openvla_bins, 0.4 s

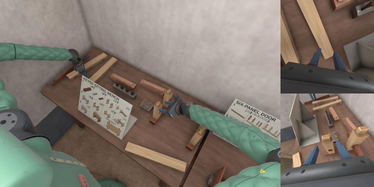R 147 82 1101, -60 -4 80, 62 -66 43, 58. L -427 -150 1390, 22 56 80, 34 72 -60, 40. Base. Camera 1193, -1 -55 -83

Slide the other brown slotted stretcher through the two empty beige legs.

128 128 128 128 128 128 134 55 116 153 124 91 100 92 128 128 128
